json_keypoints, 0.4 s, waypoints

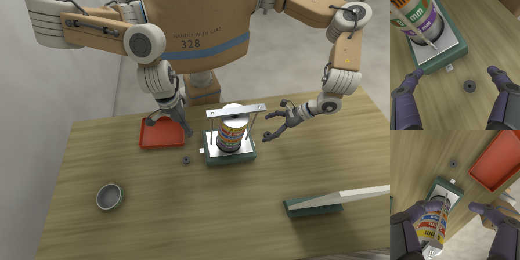R 401 -179 261, -1 13 -99, -94 -35 -4, 43, tips 0 -30 130, 0 30 130. L 422 171 105, -22 -59 -78, -82 54 -18, 117, tips 0 67 146, 0 -66 147. Base. Camera 720 -190 774, -49 8 -87, 27 96 -6
{"right": {"points": [402.2, -194.8, 380.2, 431.0, -167.9, 262.5, 371.6, -190.0, 260.0], "thumb": [0.0, -30.1, 130.1], "index": [0.0, 29.9, 130.4]}, "left": {"points": [448.2, 241.9, 197.9, 365.7, 208.1, 92.4, 478.2, 133.9, 117.1], "thumb": [0.0, 67.3, 145.5], "index": [0.0, -66.3, 146.7]}, "base": [0.0, 0.0, 0.000]}

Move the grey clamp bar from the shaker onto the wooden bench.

{"right": {"points": [396.5, -173.9, 443.9, 428.3, -149.0, 326.5, 365.2, -156.4, 325.0], "thumb": [0.0, -30.5, 129.8], "index": [0.0, 30.3, 130.3]}, "left": {"points": [450.4, 251.3, 192.6, 361.1, 185.4, 110.0, 484.7, 130.5, 134.6], "thumb": [0.0, 68.0, 146.2], "index": [0.0, -66.7, 146.6]}, "base": [0.0, -0.1, 0.000]}
